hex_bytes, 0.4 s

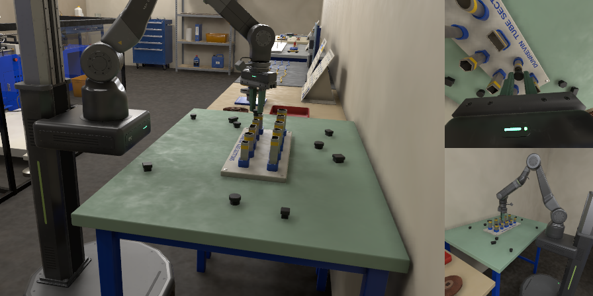R 121 308 1271, 0 100 0, -75 0 66, 20. Base. Camera 431, 1 33 94, 100 -3 0

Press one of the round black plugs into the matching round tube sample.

8167F080A800800800FFF800800800
